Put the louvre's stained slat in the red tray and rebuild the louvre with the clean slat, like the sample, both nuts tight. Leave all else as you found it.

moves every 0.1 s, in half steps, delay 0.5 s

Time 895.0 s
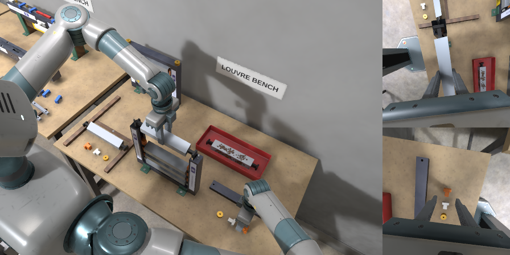C552 R558774349500600500447500415030e571668274 L481718407500600500554500584035e411627451

R496506499 L497552500e513530501
L499554499
L499556499
L497556500
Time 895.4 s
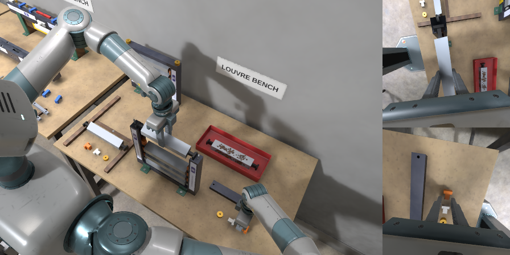C552 R558781349500600500447500415030e571670277 L481722407501600499553500585035e411629451

R499498499 L497554497
L496544499
L496530499
L497516500
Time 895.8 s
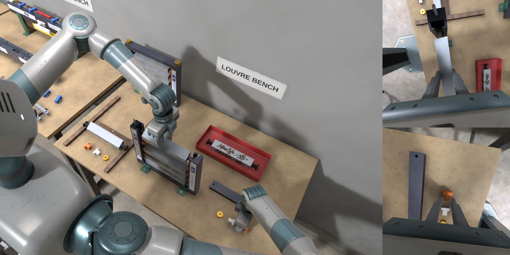C552 R558783349500600500447500415030e571671277 L481730407500600499553500585035e413634451

hold
hold
hold
R497498500500500500470 L497500500499500499519
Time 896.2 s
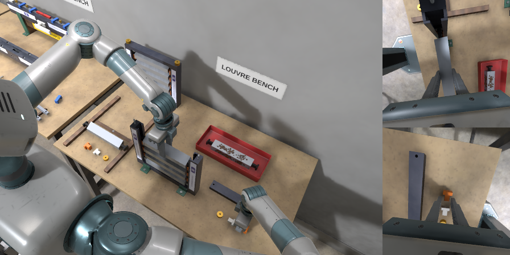C552 R558783349500600500447500415030e571671277 L481740407500600500553500585035e415641452

hold
hold
hold
L497498497
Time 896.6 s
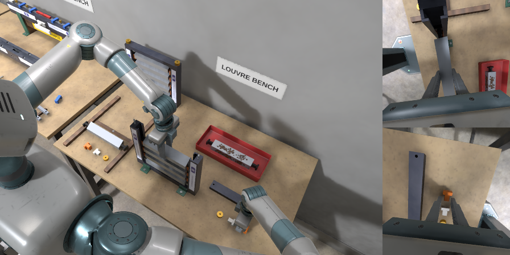C552 R558783349500600500447500415030e571671277 L481741407500600500553500585035e415642451

hold
hold
hold
hold
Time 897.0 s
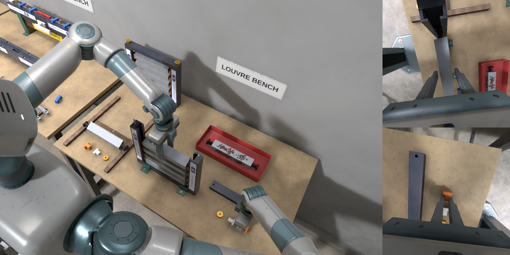C552 R558783349500600500447500415015e571672277 L481741408500600499553500585054e415642452

R499486499 L497482500
R497472500 L497460500
R496446502 L497424500
R493422502 L497394497
R489402509 L497370497e480418493
R481394515 L493362502e477414490
R472392526500500500500 L472372513
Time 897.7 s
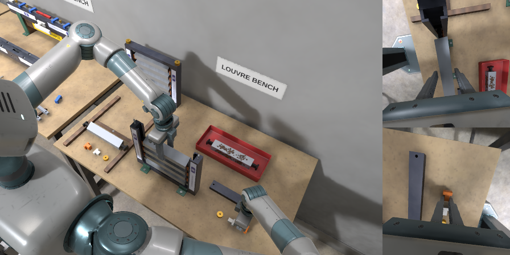C552 R558782349500600500447500415015e571671277 L481740407501600499553500585054e415642452

R465392530 L446394527
R459394536 L414432544
R458396538 L391466558
R455396538e508468539 L376490566e373498536
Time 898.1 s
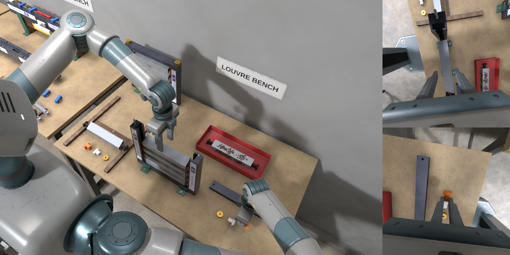C552 R557768350500600500447500415015e571666274 L481720407501600499553500585054e411628451

R457396536e508466542 L372498567
R458396538e508464545 L370500566
R459398536e507464549 L370502566501500501500
R458398538e504462555 L370508566
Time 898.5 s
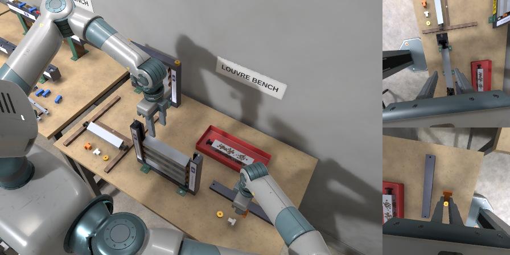C552 R551750356500600501447501415015e572662276 L470706414501600499553500585054e396620454

R457396536e504462555 L371516562
R457396536e502456558 L375538552
R455398538 L382562541
R452402541 L392586527
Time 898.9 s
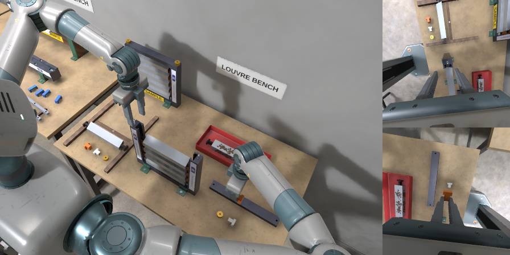C552 R545735361500600500447501415015e573657281 L452706423501600499553500585054e378621459

R446410545 L403600518
R435426551 L409608512e422570494
R422444556 L411612509e426568490
R412462561500498500500 L411612506
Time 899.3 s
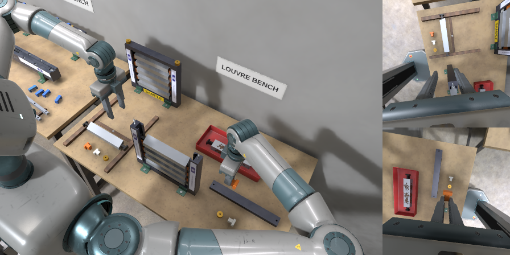C552 R538718368500600500447501415015e573651289 L431710433501600500553500585054e354624460

R405478563 L411614506
R404490564 L413612507
R405498563 L414614509
R416520554e468500601 L421614507e444556479
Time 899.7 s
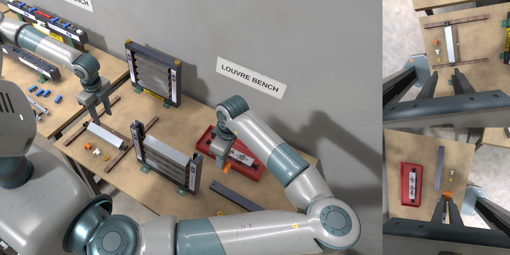C552 R529704376500600500447500415015e573643301 L415727437501600500553500585054e337636459

R433542542e473514581 L431616505
R457560526e484530553 L449608503
R481564512e494536527 L469594499e490560491
R494548503 L486564498e497550494
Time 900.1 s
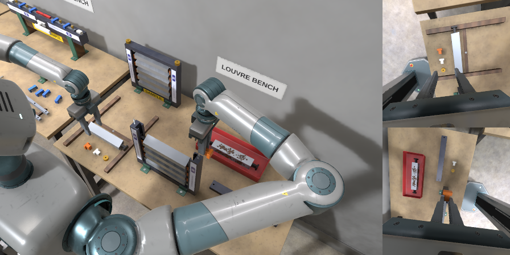C552 R514701386501600500447500415015e569639320 L400746438501600499553500585054e323648456

R500528497 L494536497e498536496
R501512496 L499514499
hold
R500500497 L500500497
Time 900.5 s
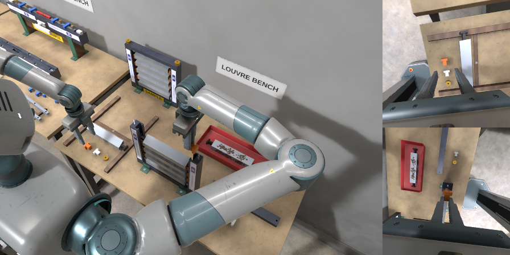C552 R503708393501600499448500415015e564640334 L390765440501600499553500585054e315657452

hold
hold
R500498497
hold
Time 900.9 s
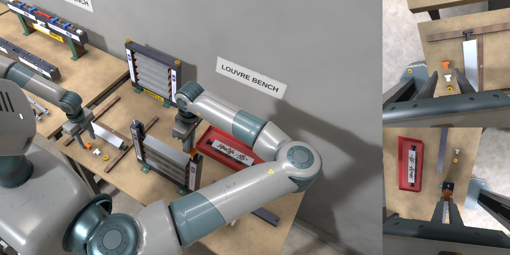C552 R503713394500600500447500415015e564643335 L388772440500600500553500585054e314664451

R503498494 L504496496
hold
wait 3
R500508497 L500512497500500500476
R500518497500502500500 L500526497
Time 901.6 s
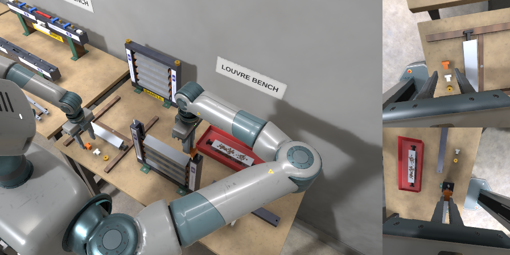C552 R503713394500600500447500415015e564644335 L388772439501600500553500585054e314664451

R500524497 L500546497
R500526497 L499556499501500501500
R500532497 L500550500
R500540497 L500536497
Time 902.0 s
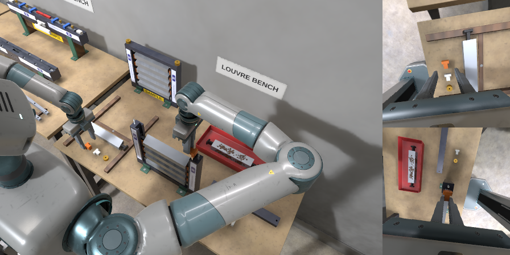C552 R503713393500600500447500415015e565644335 L389772439501600500553500585054e315664452

R500548497 L500520497
R500552497 L500508497
R500554497
R500550497
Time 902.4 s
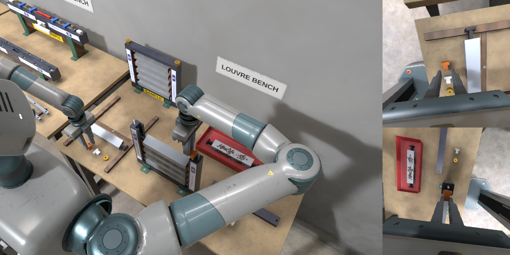C552 R503717394500600500447500415015e565647335 L389779439500600500553500585030e318669452

R500540497
R500528497e499510504
R500516497e499504501 Le507496504
hold
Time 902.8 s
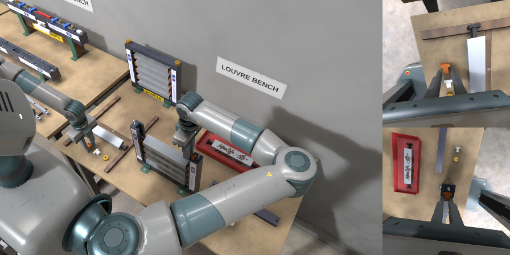C552 R503725393500600500447500415015e565652336 L389783439500600500553500585030e318670453

hold
hold
hold
R499500499500500500515 L501498499500500500470
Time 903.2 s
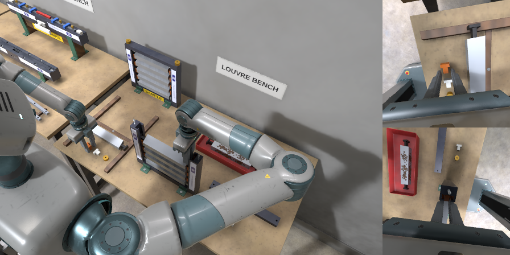C552 R503732393500600500447500415015e565655336 L389783439500600500553500585030e318670453

hold
hold
hold
hold
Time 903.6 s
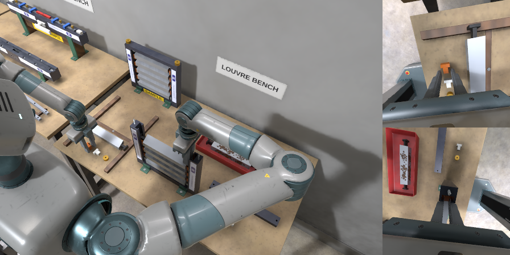C552 R503732393500600500447500415015e565655336 L389783439500600500553500585030e319670453

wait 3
R501484499 L499480499
R501464499 L500458497
R500430497 L506422497
R500400494 L515394495
R508380491501500501500 L534374495e503442508
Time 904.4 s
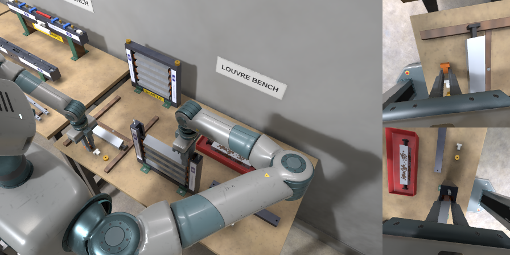C552 R503732394500600500447500415030e565655336 L389783439500600500553500585015e319670453

R519378482503500503500 L551368495e525440517
R548408462503500506500 L563368493e545438525
R576446442505500510500 L572370492
R598480427508500512500 L575372492
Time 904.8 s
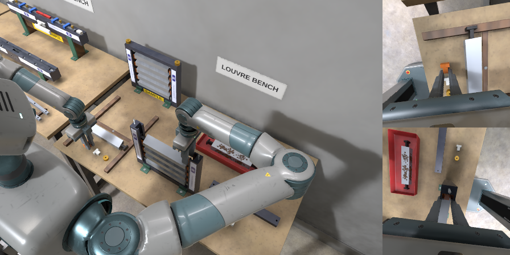C552 R503726394500600500447500415030e565650336 L389775439500600500553500585015e316665452

R606502421509500514500 L576372491e566430525
R601526421509500514500 L575372489e570424521
R590552425509500514500e512542346 L573374491
R573580434509500514500 L573374493
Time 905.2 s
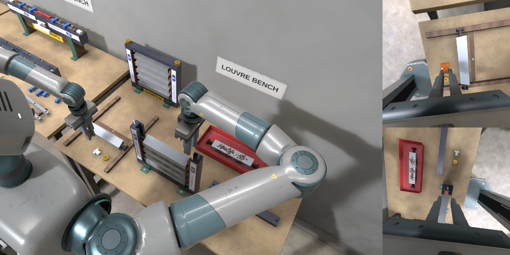C552 R506709392499600501447501415030e566642330 L396757439500600500553500585015e319657454

R557598443509500514500 L573374493
R544612451509500514500 L579378490
R539618454509500514500 L586386483500498500500
R537620456509502514500 L599406471e606434505
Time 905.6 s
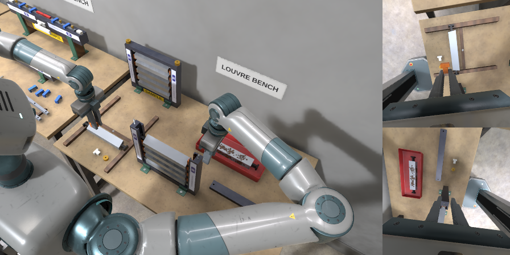C552 R525709378490599507447500415030e573648297 L410733438500600500553500585015e332643459

R536622454508500512500 L611430458e628444502
R536620454508500512500 L620458444e644458498
R535622456509500511500 L624482437e648472494
R532620462509502511500 L621506437e647490490
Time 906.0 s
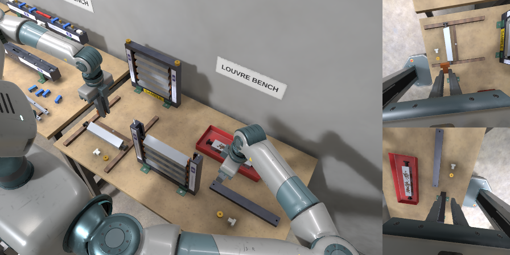C552 R534723370483598511447500415030e573655282 L421715437500600500553500585015e340634460

R527618465508502510500 L609528442e632504488
R517608475 L573554458
R509592484503500503500 L540568477
R501562493 L512558492
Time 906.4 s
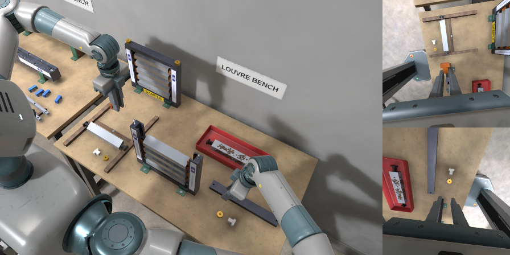C552 R541746362474595516447500415030e570662268 L442701430499600500553500585015e367623460

R499534499 L500536497
L496514499
hold
hold
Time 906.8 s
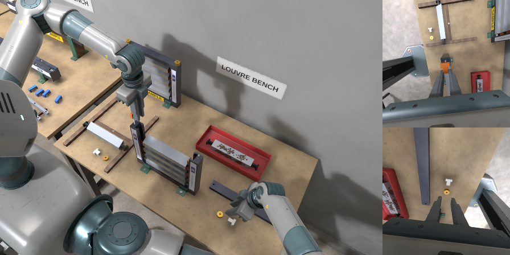C552 R546763357469593519446500416030e569666266 L458705422499600500553500585015e383623459

R499498499
hold
hold
hold
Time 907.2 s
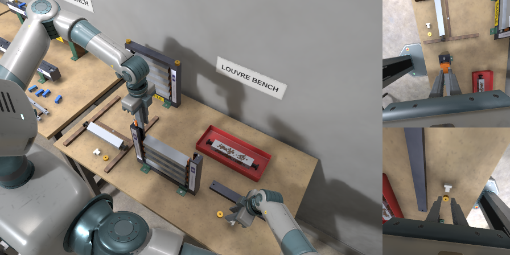C552 R546772356469593520446500416030e569669268 L460713421500600500552500585015e386628459

hold
R496498502 L494500500
L493500502
hold
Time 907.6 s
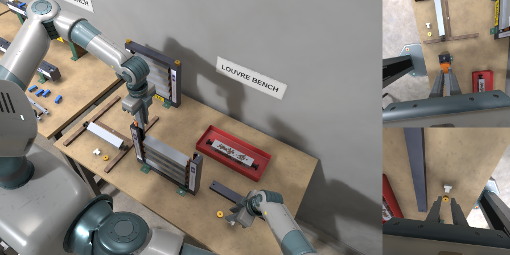C552 R546772356469593520446500416030e569669268 L460713421500600500553500585015e386628459

hold
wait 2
R497510500 L499506499
R497524500 L499514499500498500500
R496542499 L499520499
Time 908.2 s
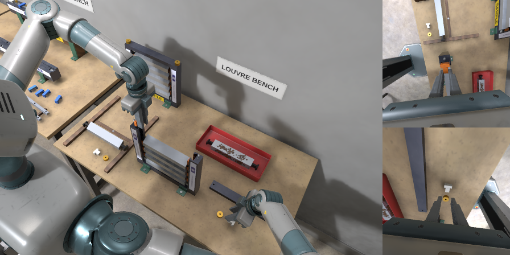C552 R546772357469593520446500416030e569669268 L459713421500600500553500585015e385628459

R496554499 L499520499
R497550497 L497528500
R499536499 L496538499
R499520499 L496548499
L496552499
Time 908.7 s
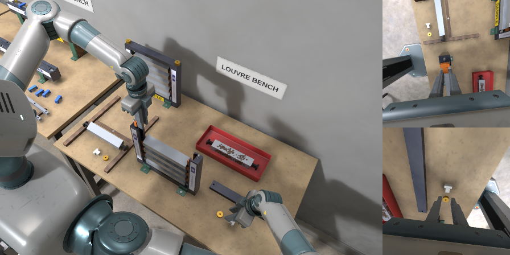C552 R546774357469593520446500416030e569670268 L460714421500600500552500585015e386629460

R497500500 L499556499
L499554499e510532504
L499544499
L497530500
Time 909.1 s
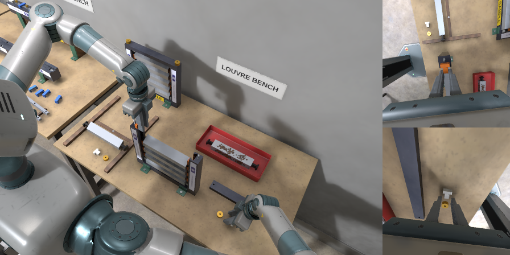C552 R546782356469593520446500416030e569674271 L460719421500600500552500586015e387632460

L496516499
hold
hold
hold
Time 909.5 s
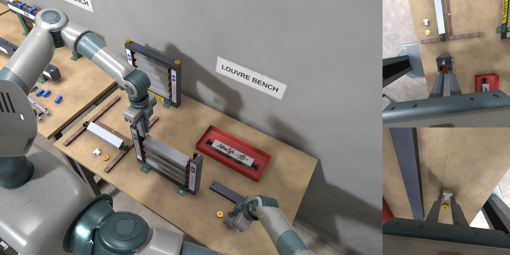C552 R546783357469593520446500416030e569674271 L460729421500600500552500586015e389639461

hold
hold
L499500499
hold
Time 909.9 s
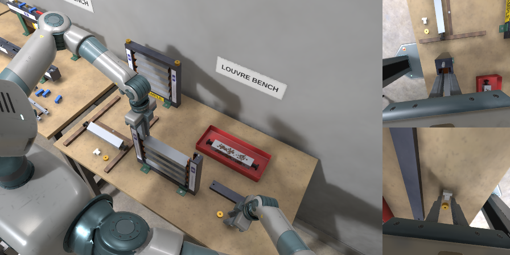C552 R546783357469593520446500416030e569674271 L460732421500600500552500586015e389640461

hold
hold
R499498499500500500470 L499500499499500499539
hold
L497500500
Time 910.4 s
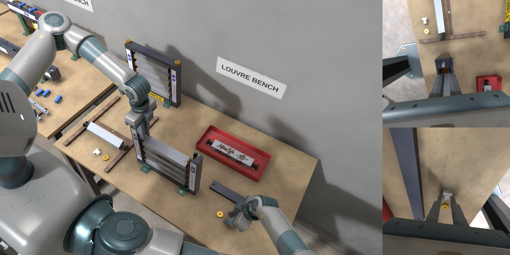C552 R546783357469593520446500416030e569674271 L460732421500600500552500586015e389640461

hold
hold
R497498500
hold
hold
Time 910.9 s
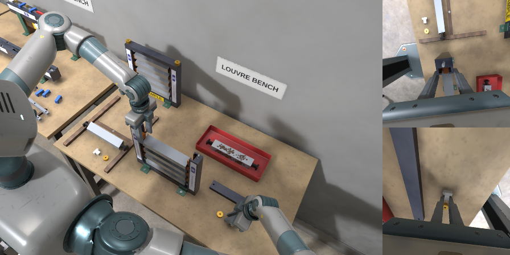C552 R546783357469593520446500416015e569674271 L460733421500600500552500586054e389640461

L499482499
L499462499
L497426500
L494398500
L486378506e471424490
L471378514
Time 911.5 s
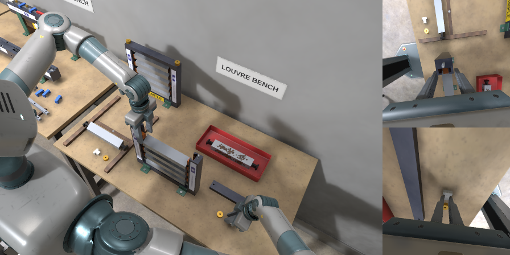C552 R546783357469593520446500416015e569674271 L460732421500600500552500586054e388640461

L441408533
L411448551
L389484567500502500500
L382504574e364518507
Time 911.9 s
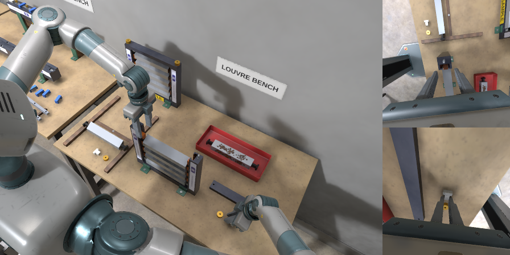C552 R546783357469593520446500416015e569674271 L460721421500600500552500586054e387635461

L383526572e368530502
L389546567e378540498
Re502498507 L398570559
R499498499 L406588553
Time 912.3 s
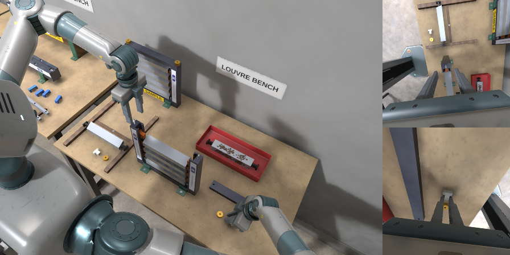C552 R546783357469593520446500416015e569674272 L450706427501600500552500586054e375625460

L413598548
L417604547
L419606545501502501500
L422608545e433558485
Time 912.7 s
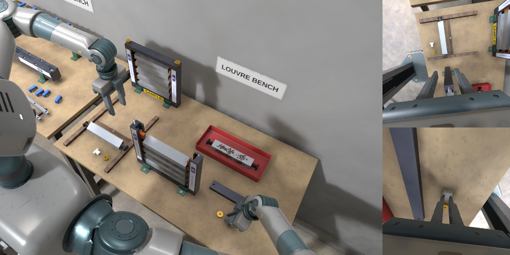C552 R546783357469593520446500416015e569674272 L431711439501600500553500585054e352629461

L427610542e441554485
L435610536e455552487
L453604525e478552494
L470592516e491542498
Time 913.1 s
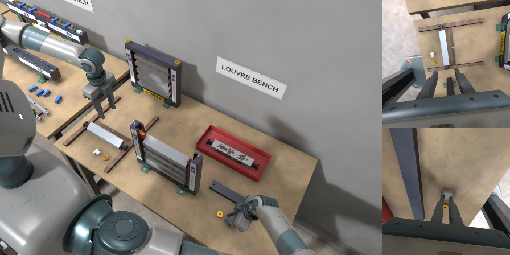C552 R546783357469593520446500416015e570674272 L415730448500600499553500585054e333643459

L483566507
L493538502
hold
hold
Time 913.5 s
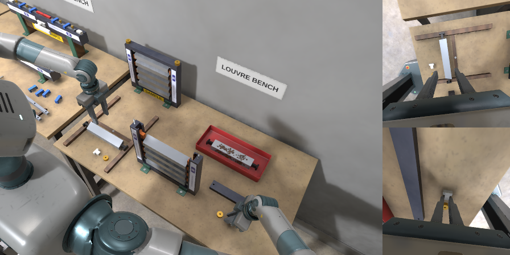C552 R546783357469593520446500416015e570674272 L405748455500600500553500585054e325652457

hold
hold
hold
hold
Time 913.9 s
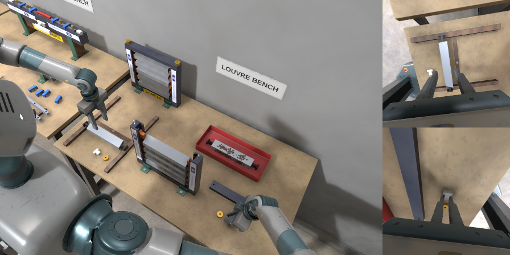C552 R546783357469593520446500416015e570674272 L403757456500600500553500585054e325656457

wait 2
L500514500
L500536500
L499570499
L499594499
L499604499e533548508
L499596499e530548506
L500572497e523534505
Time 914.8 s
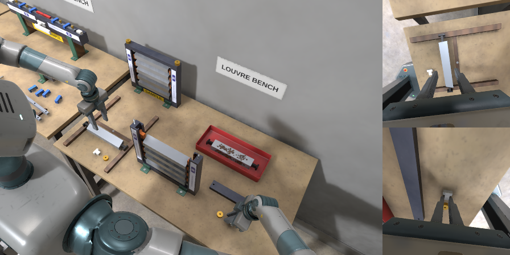C552 R546783357469593520446500416015e570674272 L403758456500600500553500585054e325657457

L497550497
L499526499
hold
hold
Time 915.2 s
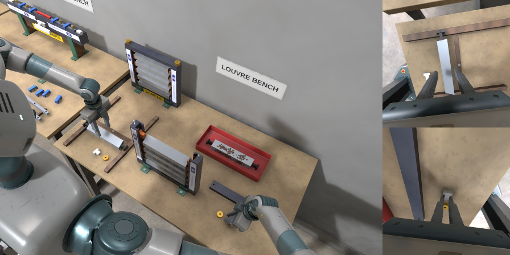C552 R546783357469593520446500416015e570674272 L403771456500600500553500585054e328663458

L499500499
hold
hold
L499498499500500500460
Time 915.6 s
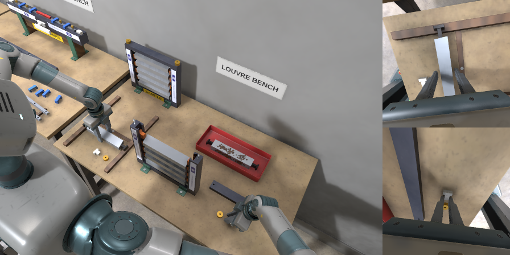C552 R546783357469593520446500416015e570674272 L403782456500600500553500585054e332668458

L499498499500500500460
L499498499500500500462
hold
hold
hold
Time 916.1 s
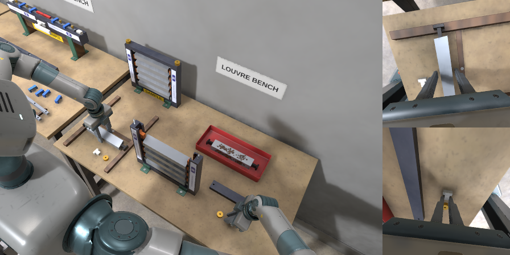C552 R546783357469593520446500416015e570674272 L403782456500600500553500585038e332668458

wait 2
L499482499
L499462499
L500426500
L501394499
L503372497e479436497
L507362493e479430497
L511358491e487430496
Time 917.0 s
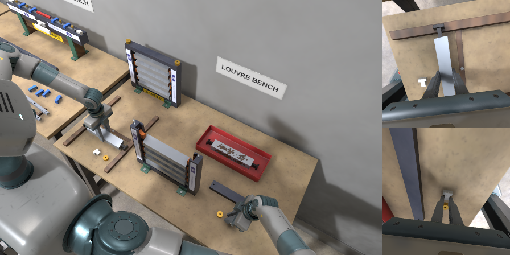C552 R546783357469593520446500416015e570674272 L403782456500600500553500585035e332668458

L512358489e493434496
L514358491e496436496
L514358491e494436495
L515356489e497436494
